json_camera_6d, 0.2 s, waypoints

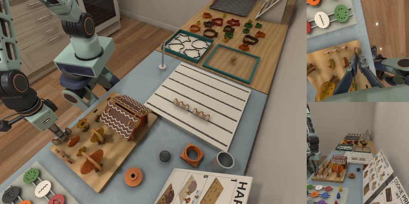R -356 128 596, 0 61 79, -83 -45 34, 6. Base. Camera 609, 0 -61 -79
{"arm": {"position": [-0.356, 0.128, 0.596], "rotation": [-0.563, 0.654, -0.505, -0.826, -0.447, 0.343], "gripper": 0.006}, "base": [0.000, 0.000, 0.000]}

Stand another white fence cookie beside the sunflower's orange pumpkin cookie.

{"arm": {"position": [-0.356, 0.130, 0.600], "rotation": [-0.563, 0.654, -0.505, -0.826, -0.447, 0.343], "gripper": 0.007}, "base": [0.000, 0.000, 0.000]}
